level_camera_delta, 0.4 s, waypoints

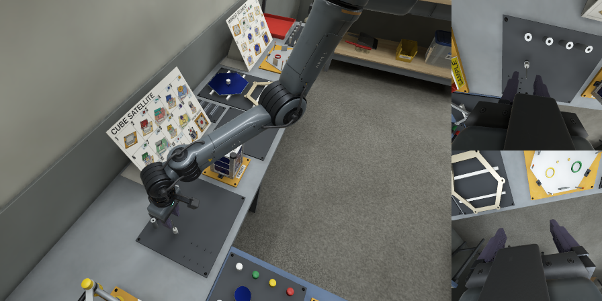R 420 584 1238, 0 100 0, 43 0 90, 94. L -165 749 364, 0 100 0, 43 0 90, 34. Base. Camera 862, 0 76 65, 100 0 0

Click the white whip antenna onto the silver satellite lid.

R500500500 L500582499501499501500 B500500500
